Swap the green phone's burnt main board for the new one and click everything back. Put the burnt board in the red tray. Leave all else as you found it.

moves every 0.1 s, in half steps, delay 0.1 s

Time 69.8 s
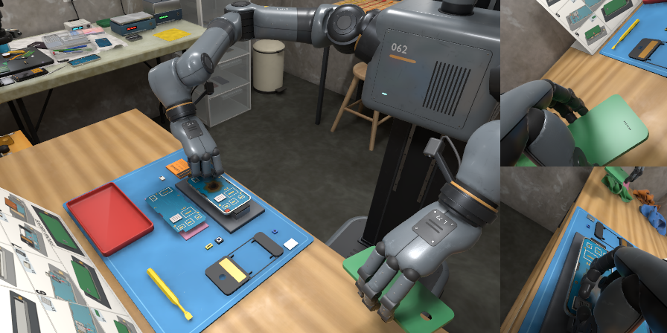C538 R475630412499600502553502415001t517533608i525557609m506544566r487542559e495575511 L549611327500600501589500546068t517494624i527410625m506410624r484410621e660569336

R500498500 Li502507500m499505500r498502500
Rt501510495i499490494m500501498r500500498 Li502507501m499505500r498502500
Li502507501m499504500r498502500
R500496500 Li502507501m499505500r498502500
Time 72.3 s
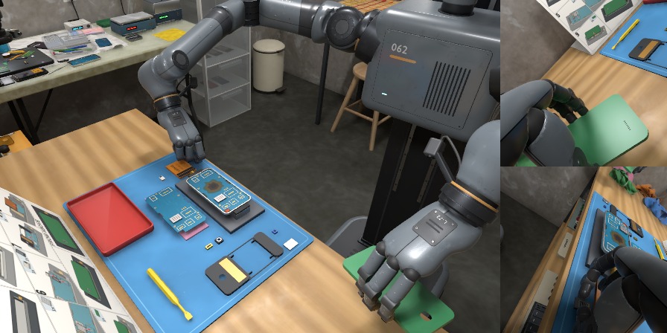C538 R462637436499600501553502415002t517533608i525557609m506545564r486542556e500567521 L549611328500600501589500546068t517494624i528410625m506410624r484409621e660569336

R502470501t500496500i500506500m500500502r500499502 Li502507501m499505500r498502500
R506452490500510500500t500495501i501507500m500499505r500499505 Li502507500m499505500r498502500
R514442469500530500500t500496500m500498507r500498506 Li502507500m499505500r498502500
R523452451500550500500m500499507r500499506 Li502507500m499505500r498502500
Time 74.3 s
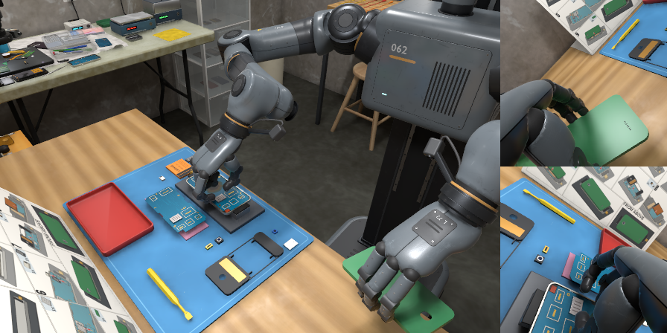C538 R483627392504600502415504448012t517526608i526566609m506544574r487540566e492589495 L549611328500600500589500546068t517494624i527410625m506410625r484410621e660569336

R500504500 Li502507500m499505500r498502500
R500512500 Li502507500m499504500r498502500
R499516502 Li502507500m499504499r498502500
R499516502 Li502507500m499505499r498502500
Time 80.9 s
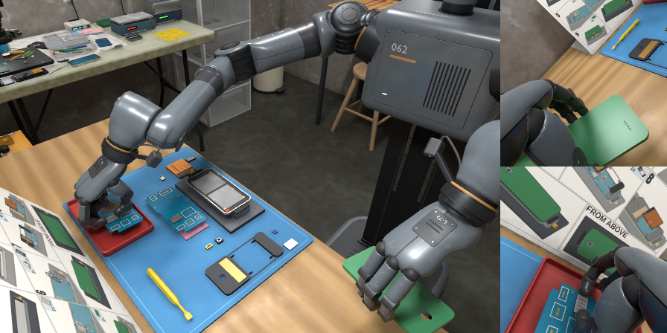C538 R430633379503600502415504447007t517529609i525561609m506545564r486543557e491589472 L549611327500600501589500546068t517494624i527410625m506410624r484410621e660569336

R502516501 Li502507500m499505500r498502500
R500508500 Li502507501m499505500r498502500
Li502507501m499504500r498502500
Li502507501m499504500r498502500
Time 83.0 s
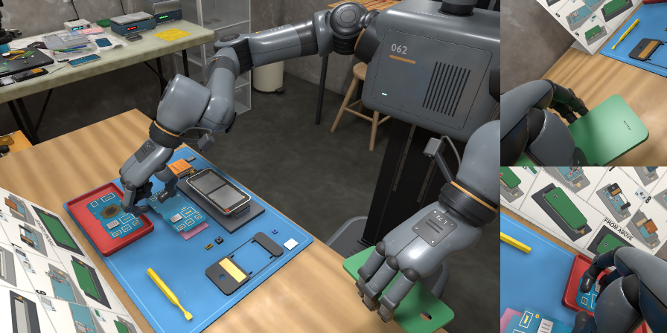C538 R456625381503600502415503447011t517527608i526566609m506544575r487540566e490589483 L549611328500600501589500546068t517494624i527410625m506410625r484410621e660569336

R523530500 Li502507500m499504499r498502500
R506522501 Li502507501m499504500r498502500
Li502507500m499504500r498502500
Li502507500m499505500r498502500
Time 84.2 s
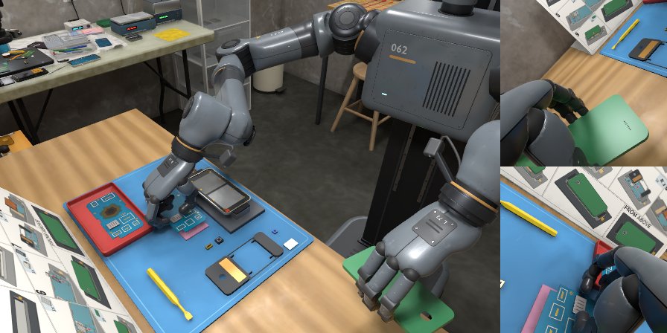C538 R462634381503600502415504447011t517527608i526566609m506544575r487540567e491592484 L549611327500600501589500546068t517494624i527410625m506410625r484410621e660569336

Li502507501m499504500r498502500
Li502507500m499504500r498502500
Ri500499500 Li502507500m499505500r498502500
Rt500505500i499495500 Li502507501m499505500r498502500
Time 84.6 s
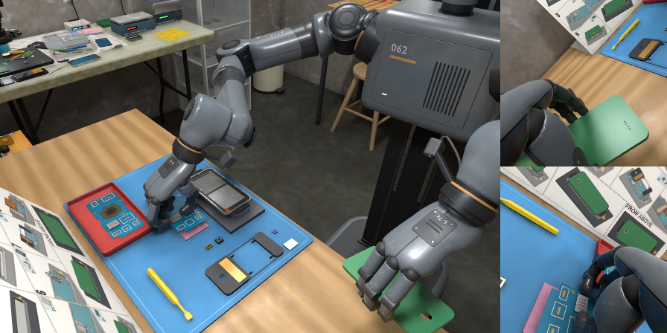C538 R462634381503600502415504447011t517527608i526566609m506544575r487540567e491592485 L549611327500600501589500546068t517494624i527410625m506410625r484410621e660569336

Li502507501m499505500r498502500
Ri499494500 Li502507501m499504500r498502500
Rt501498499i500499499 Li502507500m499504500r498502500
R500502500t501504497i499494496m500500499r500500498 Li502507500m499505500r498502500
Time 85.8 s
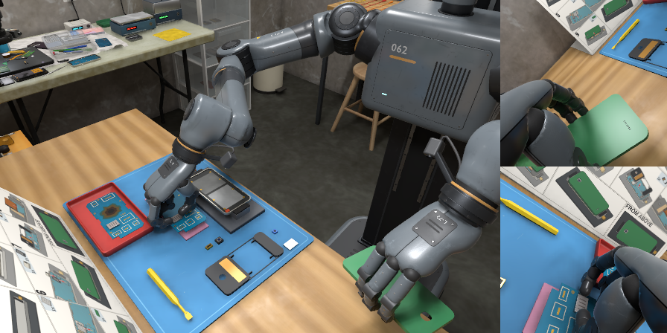C538 R462634381503600502415504447007t517529608i525561609m506544568r487540560e491592484 L549611327500600501589500546068t517494624i528410624m506410624r484410621e660569336

R500498500 Li502507501m499505500r498501500
R500492500m500500497 Li502507501m499505500r498501500
R500478500r500501499 Li502507500m499505500r498502500
R500460500 Li502507500m499505500r498502500
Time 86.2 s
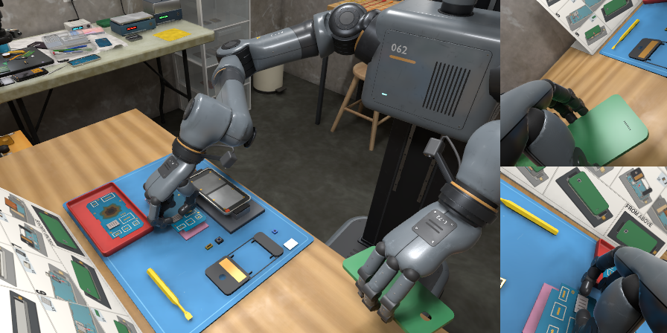C538 R462633381503600502415504447007t517529608i525561609m506544565r487541557e491591484 L549611327500600501589500546068t517494624i528410625m506410625r483409621e660569336

R515452507m500501499r500501499 Li502507501m499505500r498502500
R538454518 Li502507501m499504500r498502500
R560466529e499484529 Li502507501m499505500r498502500
R572484536e501486538 Li502507500m499505500r498502500
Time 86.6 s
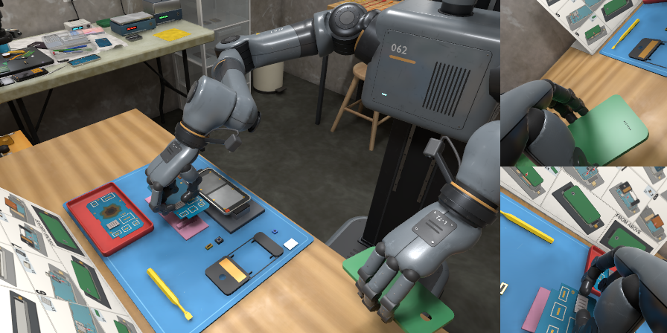C538 R467624384503600502415504447007t517529608i525561609m506545564r486543556e491588488 L549611327500600501589500546068t517494624i527410625m506410625r484410621e660569336

R573502534 Li502507500m499505500r498502500
R568514531 Li502507500m499504500r498502500
R548518522 Li502507500m499504499r498502500
R525520513 Li502507500m499505499r498502500
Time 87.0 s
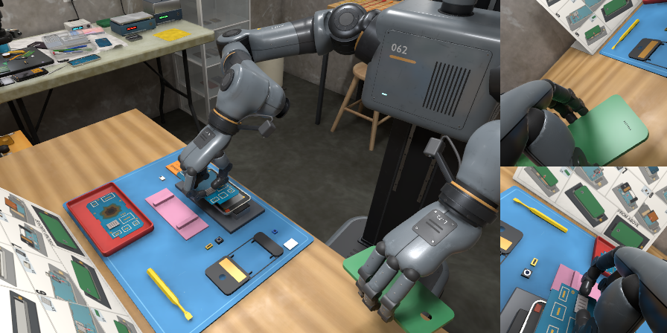C538 R480624390503600502415503447007t517529608i525561609m506545564r486543556e491588493 L549611328500600501589500546068t517494624i527410625m506410625r484410621e660569336

R510516506501498498500 Li502507500m499504499r498502500
R502508501 Li502507500m499504500r498502500
R500502500 Li502507500m499504500r498502500
Li502507500m499504500r498502500
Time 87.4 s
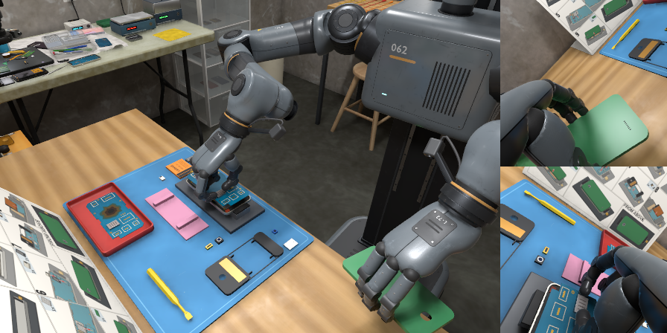C538 R483627392503600502415504447007t517529608i525561609m506545564r486543556e492589495 L549611327500600501589500546068t517494624i527410625m506410624r484410621e660569336

Li502507501m499505500r498502500
R500504500496500502500 Li502507501m499505500r498502500
R498510499492502505500 Li502507501m499505500r498502500
R500512500492502505500 Li502507500m499504500r498502500
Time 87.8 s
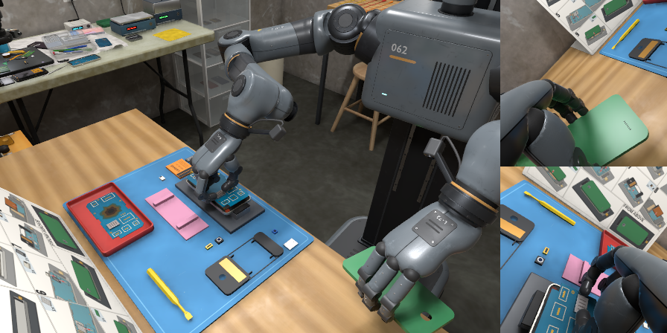C538 R483628392502600499415501447007t517529608i525561609m506545564r486543556e492590496 L549611327500600501589500546068t517494624i527410625m506410625r484410621e660569336

R500510500 Li502507500m499504500r498502500
R502508501 Li502507500m499505499r498502500
R503504502 Li502507501m499505500r498502500
R503502502501498498500 Li502507501m499504500r498502500
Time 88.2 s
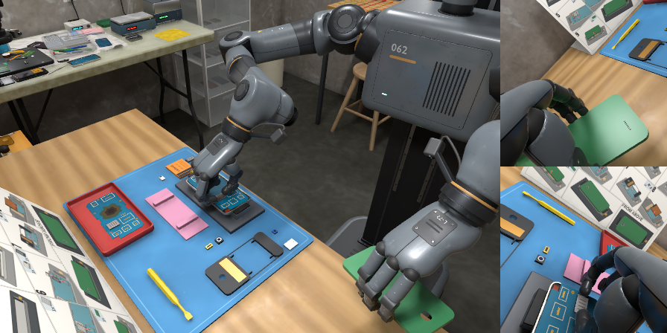C538 R483629392501600498415500447007t517529608i525561609m506545564r486543556e493591497 L549611327500600501589500546068t517494624i527410625m506410624r484410621e660569336

R502504501505498496500 Li502507500m499504500r498502500
R498506499507500492500 Li502507500m499505500r498502500
R498508499507500492500 Li502507500m499505500r498502500
R498508499506500494500 Li502507501m499505500r498502500
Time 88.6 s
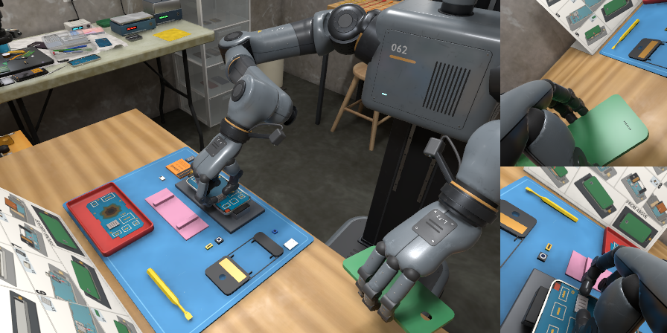C538 R483630392505600502415505447007t517529608i525561609m506545564r486543556e492590496 L549611328500600500589500546068t517494624i527410625m506410625r484410621e660569336

Li502507501m499504500r498502500
Li502507500m499504499r498502500
Li502507500m499505500r498502500
Ri499487494 Li502507500m499504500r498502500
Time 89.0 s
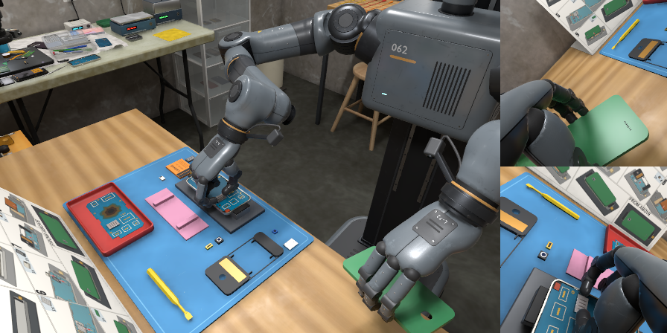C538 R483630392506600503415507447007t517529608i525561609m506545564r486543556e492590495 L549611328500600500589500546068t517494624i527410625m506410624r484410621e660569336

Rt501508497i499493497 Li502507501m499504500r498502501
R500502500t500499500i500499500 Li502507500m499505499r498502501
Ri500501500 Li502507500m499505499r498502500
R500500500t500498500i500502500 Li502507500m499504500r498501500
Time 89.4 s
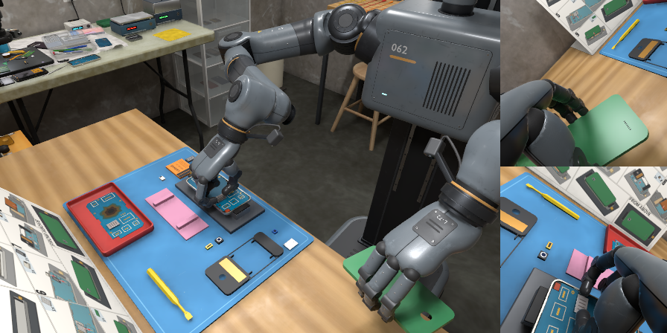C538 R483630392506600503415507447008t517528608i525561609m506545564r486543556e492590495 L549611327500600501589500546068t517494624i527410625m506410624r484410621e660569336

R502492501t500497500i500503500 Li502507500m499504500r498501500
R502486501i500504500 Li502507500m499504500r498501500
R501486498t500499500i500503500m500499504r500499503 Li502507501m499505500r498501500
Rm500500506r500498506 Li502507501m499505500r498501500
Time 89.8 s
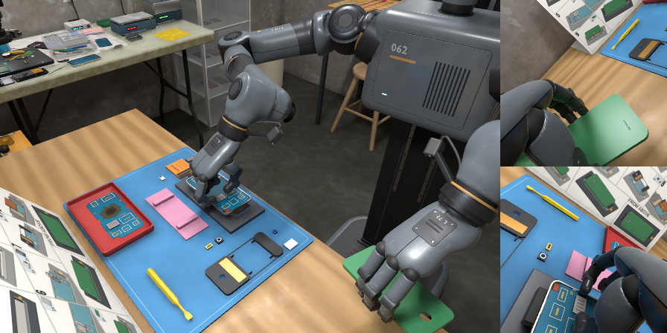C538 R484629392506600503416507447012t516526608i526564609m506545564r486543556e492590495 L549611327500600501589500546068t517494624i528410625m506410625r484410621e660569336

Rt501501500m500500506r500497507 Li502507501m499505500r498502500
Rm500500506r500499506 Li502507500m499505499r498502500
Rm500500506r500500505 Li502507500m499505500r498502500
R499496495499492502500t500505499i499495500m500500504 Li502507500m499504500r498502500
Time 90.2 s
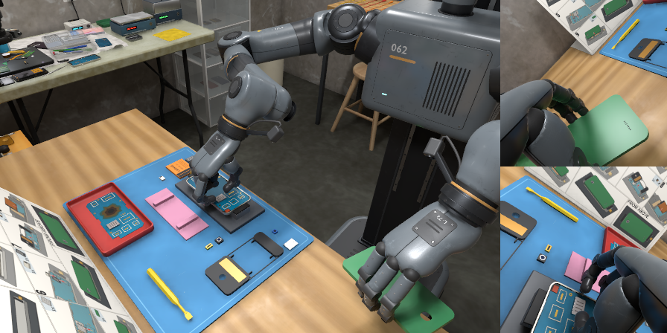C538 R484628392506600503416507447012t517526608i526565609m506544572r487540565e492590495 L549611327500600501589500546068t517494624i527410625m506410624r484410621e660569336

R497490486497478501500 Li502507500m499504500r498502500
R495490474497456501500t500504500i500495500 Li502507501m499505500r498502500
R493492461499434502500i500497500 Li502507501m499505500r498502500
R491496453499422502500t500501500e494482487 Li502507501m499505500r498502500
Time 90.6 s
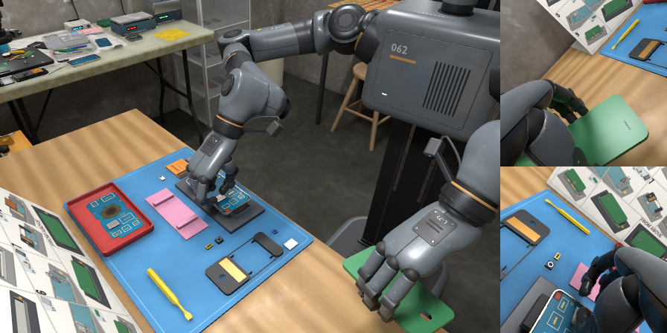C538 R483627388505600504430506428004t517531608i525560609m506544575r487540567e492589495 L549611328500600500589500546068t517494624i528410625m506410625r484410621e660569336

R491498450497418501500t500502500 Li502507500m499504500r498502500
R492498448498414499500t500499500i500499500 Li502507500m499504500r498502500
R492498448500414500500t501503498i500496498m500500499r500500499 Li502507500m499505500r498502500
R492500448500416500500t500502500i500499500m500499500r500499500 Li502507500m499505499r498502500
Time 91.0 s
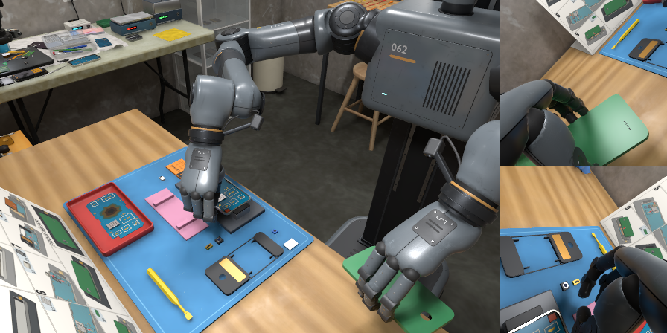C538 R480626376500600506492506401002t517532607i525557608m506544575r487540567e490586486 L549611328500600500589500546068t517494624i527410625m506410625r484410621e660569336

R490504447500416500500t500503499i500498499r500500499 Li502507500m499505499r498502500
R491514453500424500500t499501501i500502501m500500501r500500501 Li502507500m499504499r498502500
R494526459500434500500 Li502507501m499504500r498502500
R498532476502458501500 Li502507500m499504500r498502500
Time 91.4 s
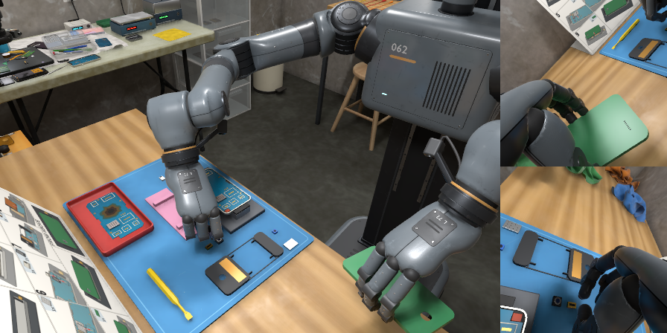C538 R479629366497600506546506411000t517535607i525558609m506544575r487540567e491587468 L549611327500600500589500546068t517494624i528410625m506410624r484410621e660569336

R499532490500482500500 Li502507500m499504500r498502500
R500522500499496502500 Li502507500m499505500r498502500
R499510502 Li502507501m499505500r498502500
Rr500500499 Li502507501m499505500r498502500
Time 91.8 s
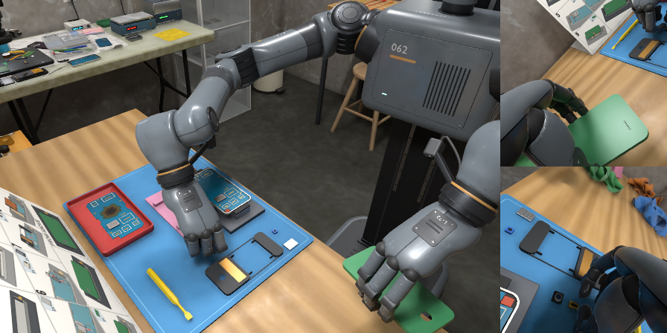C538 R479634364496600506553507415000t517535608i525558609m506544575r487540567e492589465 L549611328500600500589500546068t517494624i528410625m506410625r484410621e660569336

Li502507501m499504500r498502500
Li502507500m499504499r498502500
R502504504500498500500 Li502507500m499505500r498502500
R504510505 Li502507500m499505500r498502500
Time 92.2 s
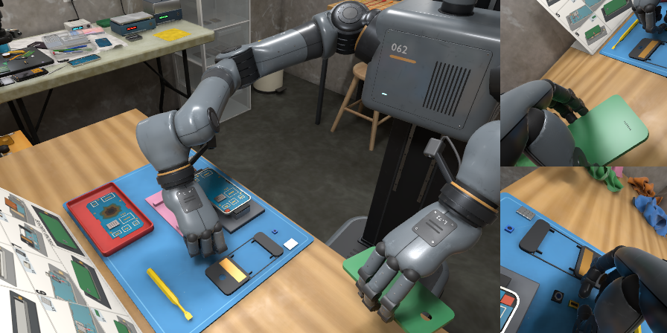C538 R478634364496600506553507415000t517535608i525558609m506544575r487540566e492589465 L549611327500600501589500546068t517494624i527410625m506410624r484410621e660569336

R507514504500496500500 Li502507500m499504500r498502500
R507514504 Li502507501m499504500r498502500
R505510503500498500500 Li502507501m499504500r498502500
Li502507501m499504500r498502500
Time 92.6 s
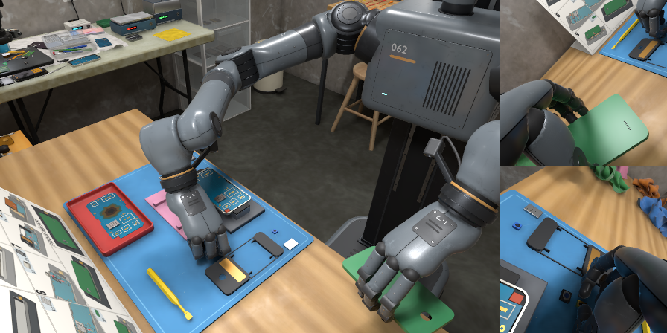C538 R480637365496600506555507417000t517535608i525558609m506544575r487540566e492590465 L549611327500600501589500546068t517494624i528410625m506410625r484410621e660569336

Li502507500m499505500r498502500
R500500500 Li502507500m499505500r498502500
Li502507500m499505500r498502500
Rt500505500i499495500 Li502507500m499504499r498502500
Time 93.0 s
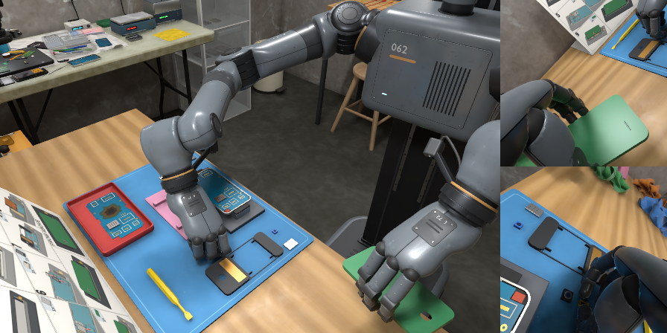C538 R480637365496600506555507417000t517535608i525558609m506544575r487540566e493590465 L549611327500600501589500546068t517494624i527410625m506410625r484410621e660569336

Li502507500m499504499r498502500
Ri499495500 Li502507500m499504499r498502501
Rt501501499i500498499m500500499 Li502507500m499504500r498502501
Rt502504497i500495497m500500497r500500498 Li502507500m499504500r498502500
